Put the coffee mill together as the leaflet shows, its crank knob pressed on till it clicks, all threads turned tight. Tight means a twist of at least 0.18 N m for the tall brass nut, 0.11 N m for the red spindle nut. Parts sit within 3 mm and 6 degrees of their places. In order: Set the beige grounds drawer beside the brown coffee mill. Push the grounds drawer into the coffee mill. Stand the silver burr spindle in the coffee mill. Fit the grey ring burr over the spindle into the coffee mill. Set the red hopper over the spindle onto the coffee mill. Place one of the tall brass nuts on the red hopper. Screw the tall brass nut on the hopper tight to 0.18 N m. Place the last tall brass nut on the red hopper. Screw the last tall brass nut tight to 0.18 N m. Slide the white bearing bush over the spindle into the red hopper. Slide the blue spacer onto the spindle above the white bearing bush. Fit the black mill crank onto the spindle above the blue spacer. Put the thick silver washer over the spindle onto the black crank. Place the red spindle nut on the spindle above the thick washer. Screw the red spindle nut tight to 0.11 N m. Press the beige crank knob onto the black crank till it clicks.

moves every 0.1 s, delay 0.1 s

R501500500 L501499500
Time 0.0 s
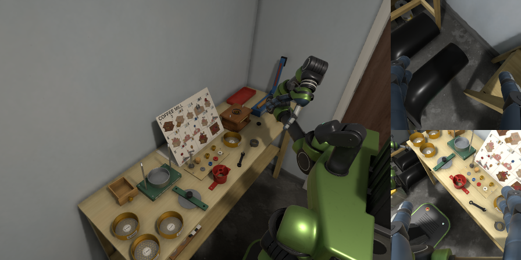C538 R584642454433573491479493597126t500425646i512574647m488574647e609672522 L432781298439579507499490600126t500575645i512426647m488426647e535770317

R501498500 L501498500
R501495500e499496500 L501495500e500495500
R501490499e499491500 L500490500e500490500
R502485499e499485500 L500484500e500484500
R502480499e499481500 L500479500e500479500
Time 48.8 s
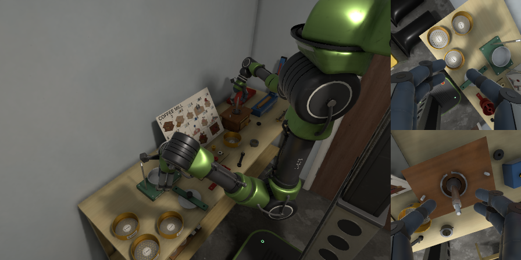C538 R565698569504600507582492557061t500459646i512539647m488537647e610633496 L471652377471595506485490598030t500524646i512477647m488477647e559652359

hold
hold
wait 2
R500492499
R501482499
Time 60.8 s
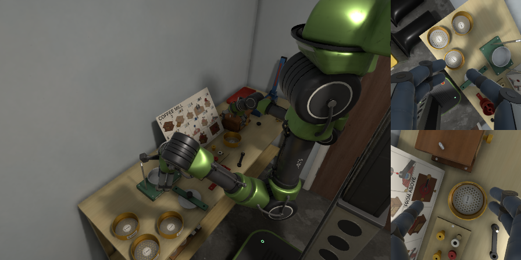C538 R552702524496592540596515475098t500442645i512557647m488557647e634652441 L471652377471595506485490598030t500524646i512477647m488477647e559652359

R486504437499485501500
R485505437498485500500
R484506437498485500500
R485507437497486499500
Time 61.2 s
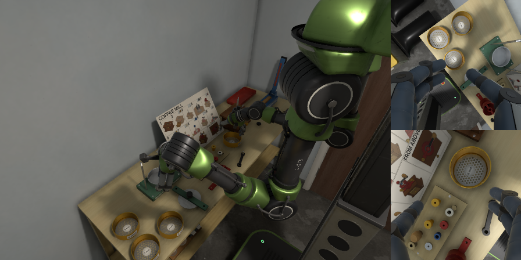C538 R546704502489592538599515493098t500442645i512557647m488557647e643651436 L471652377471595506485490598030t500524646i512477647m488477647e559652359

R485508437497486498500
R485509438497486496500
R485511438497485495500
R484512438496486494500
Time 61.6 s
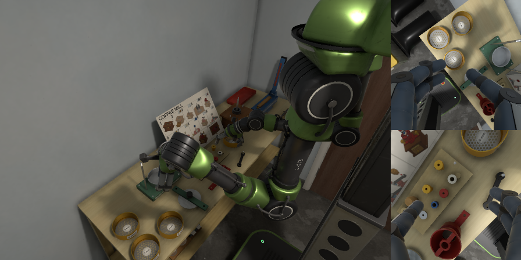C538 R540707480486593534599512509098t500442645i512557647m488557647e647651438 L471652377471595506485490598030t500524646i512477647m488477647e559652359

R484513438496486493500
R485514440496487493500
R486513445496487493500
R489511456496490494500
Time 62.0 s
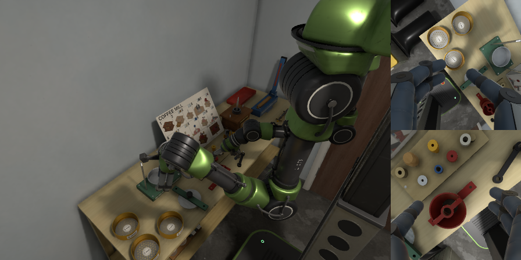C538 R534712459488595528597504526098t500442645i512557647m488557647e644651442 L471652377471595506485490598030t500524646i512477647m488477647e559652359

R492507468497493495500
R496504481498496497500
hold
R500500498
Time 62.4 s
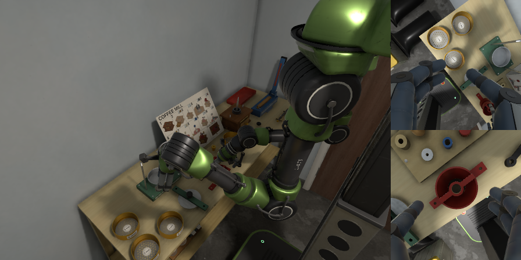C538 R531714448492597525594499534098t500442645i512557647m488557647e638652443 L470652377471595506485490598030t500524646i512477647m488477647e559652359

hold
hold
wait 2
R502499501
hold
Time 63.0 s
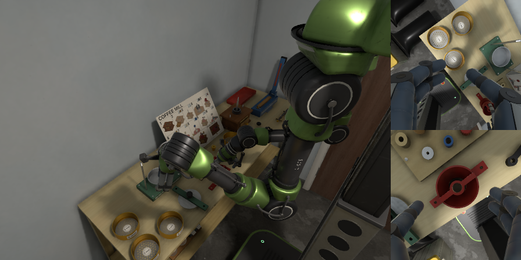C538 R531714448492597524594500534098t500442645i512557647m488557647e638652443 L471652377471595506485490598030t500524646i512477647m488477647e559652359

hold
hold
hold
R500508503500500501500
R499518506
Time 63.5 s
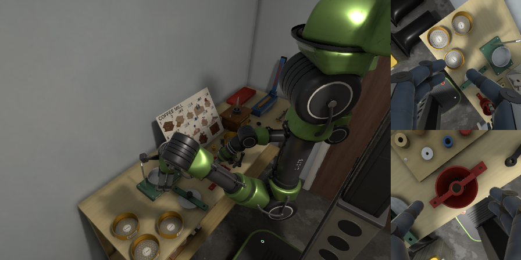C538 R531714448492597524594500534098t500442645i512557647m488557647e638652443 L471652377471595506485490598030t500524646i512477647m488477647e559652359

R499527509
R498530509
R499529508
R499523506
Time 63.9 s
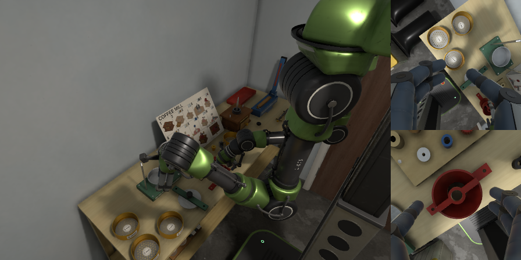C538 R530722451491597524594500534098t500442645i512557647m488557647e636652443 L471652377471595506485490598030t500524646i512477647m488477647e559652359

R500514503
hold
hold
hold
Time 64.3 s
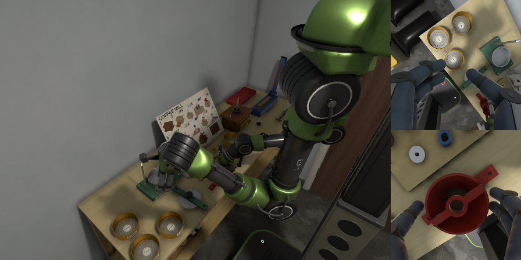C538 R530729453491597524594500534098t500442645i512557647m488557647e635652443 L470652377471595506485490598030t500524646i512477647m488477647e559652359

Rt500505500i500496500m500496500
Rt500512500i500488500m500488500
Rt500512500i500488500m500488500
Rt500512500i500488500m500488500
Rt500512500i500488500m500488500
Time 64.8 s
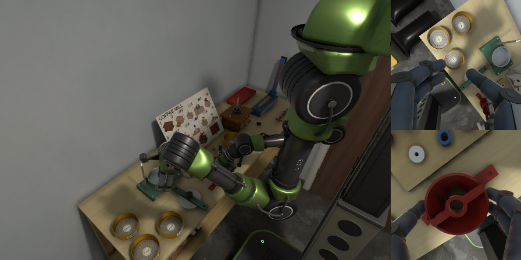C538 R530729453491597524594500534079t500452645i512548647m488548647e635652443 L471652377471595506485490598030t500524646i512477647m488477647e559652359

Rt500512500i500488500m500488500
Rt500498500i500501500m500493500
Rt500512498i500491499m500492499
Rt500525495i500481497m500483497
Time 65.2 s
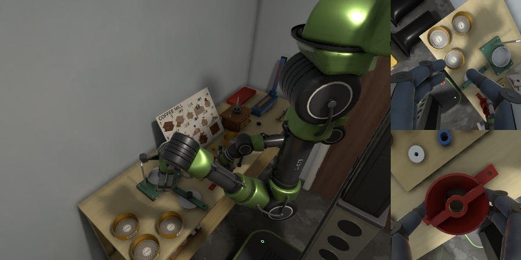C538 R530729453491597524594500534067t500457646i512543647m488540647e635652443 L471652377471595506485490598030t500524646i512477647m488477647e559652359

Rt500536490i500473495m500475495
R501498501t500532491i500473495m500474494
R503490507500500501500t500532491i500470494m500471494
R505482514501500502500m500471493
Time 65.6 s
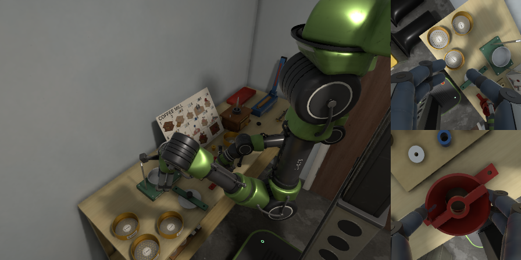C538 R530729453491597524594500534062t500462644i512542647m488540647e635652443 L470652377471595506485490598030t500524646i512477647m488477647e559652359

R509474528501500503500
R512469539502500504500
R516466548502501504500
R516465551503501504500
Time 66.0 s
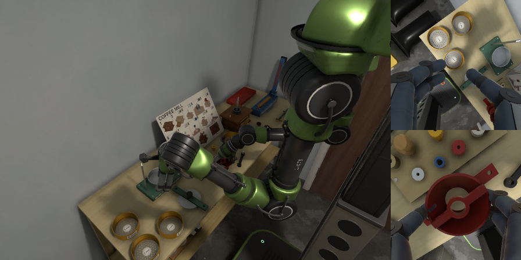C538 R533720463487596525594503534061t500462644i512542647m488540647e640652442 L471652377471595506485490598030t500524646i512477647m488477647e559652359

R516466552503501504500
R516467553503500503500
R517468553502500503500
R516469554502501502500
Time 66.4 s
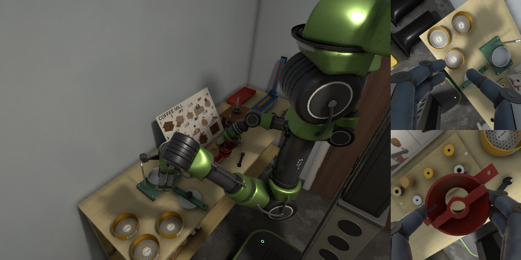C538 R538708482483595528594507534061t500462644i512542647m488540647e644651438 L471652377471595506485490598030t500524646i512477647m488477647e559652359

R516470554502501501500
R516470554502501500500
R517471555502501499500
R517472555501501498500
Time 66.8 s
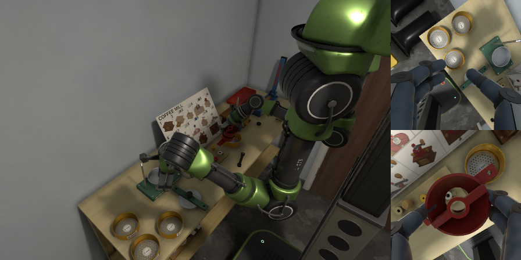C538 R544698501482594529594508533061t500462644i512542647m488540647e640652437 L471652377471595506485490598030t500524646i512477647m488477647e559652359

R517473555501501498500
R516473555501501498500
R516474553501501498500
R516476551500501498500
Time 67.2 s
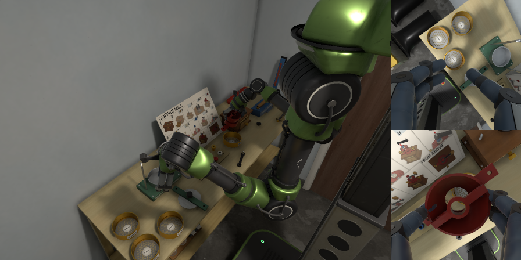C538 R550688521484594530595506532061t500462644i512542647m488540647e631652443 L471652377471595506485490598030t500524646i512477647m488477647e559652359

R515478549500501497500
R514480547
R513481544499501498500
R513483542499501498500
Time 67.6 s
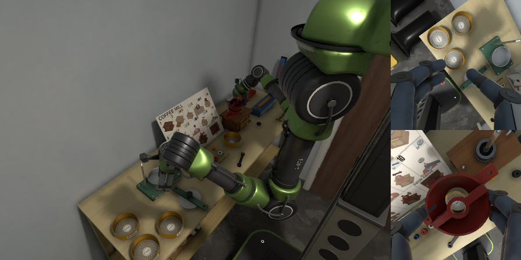C538 R555681538486594530595504531061t500462644i512542647m488540647e624651455 L471652377471595506485490598030t500524646i512477647m488477647e559652359

R513485540498500498500
R512486538499500498500
R511487537498500498500
R511487536498501498500
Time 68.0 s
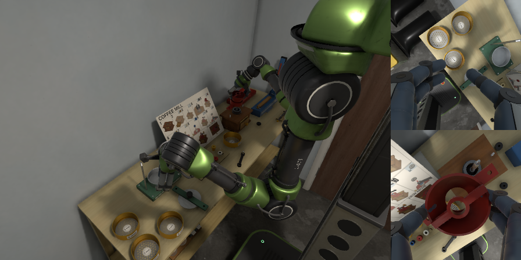C538 R559676552489595528595502531061t500462644i512542647m488540647e620648467 L471652377471595506485490598030t500524646i512477647m488477647e559652359

R511487536498501498500
R511489535499501498500
R510500531499500498500
R508514524
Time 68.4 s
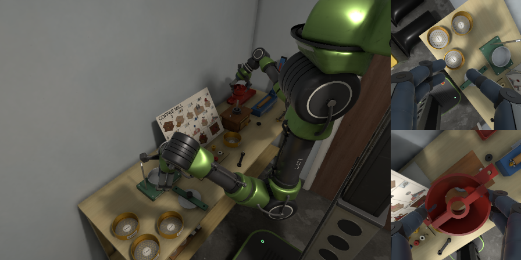C538 R563673565491596525595501530061t500462644i512542647m488540647e617644479 L471652377471595506485490598030t500524646i512477647m488477647e559652359

R505530514
R503539506
R501537500
R501528498
